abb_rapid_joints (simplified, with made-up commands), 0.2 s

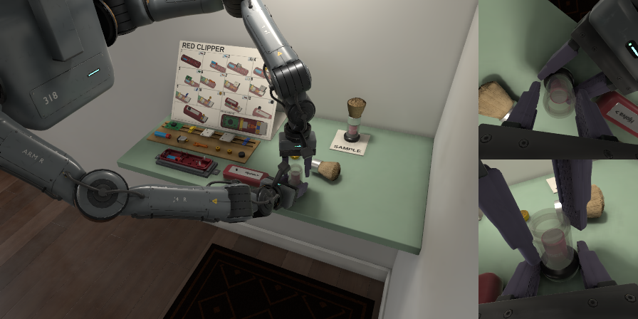R joints 49 -4 -71 41 -29 16 -148, 561 226 20, 17 90 -41, 98 -19 -1, 52. L joints 99 25 -130 78 -56 15 -102, 564 229 66, 0 0 -100, -92 -40 0, 49. Torso joints 545. Camera 802 -512 732, -39 68 -62, 90 44 -8
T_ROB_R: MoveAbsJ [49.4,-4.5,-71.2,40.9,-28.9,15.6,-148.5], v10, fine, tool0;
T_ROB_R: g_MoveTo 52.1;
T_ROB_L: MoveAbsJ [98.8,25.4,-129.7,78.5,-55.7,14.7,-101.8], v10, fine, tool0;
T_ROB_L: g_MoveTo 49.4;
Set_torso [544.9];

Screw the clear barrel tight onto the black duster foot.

T_ROB_R: MoveAbsJ [49.5,-4.4,-71.2,40.9,-28.9,15.6,-148.4], v10, fine, tool0;
T_ROB_R: g_MoveTo 42.3;
T_ROB_L: MoveAbsJ [95.2,27.6,-122.5,77.5,-61.1,10.9,-92.7], v150, fine, tool0;
T_ROB_L: g_MoveTo 55.3;
